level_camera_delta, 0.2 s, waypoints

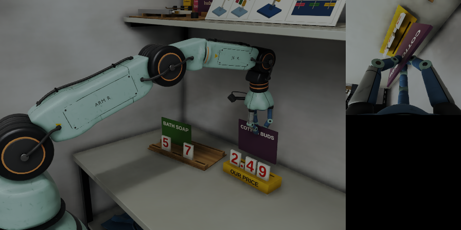R 298 408 982, 11 99 11, 77 -16 62, 1, tips 0 -11 146, 6 4 146, -5 4 147. Base. Camera 1451, 0 34 94, 100 0 0

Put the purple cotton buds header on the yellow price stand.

R499505501500500500508t500517491i482489486m520487484 B500500500
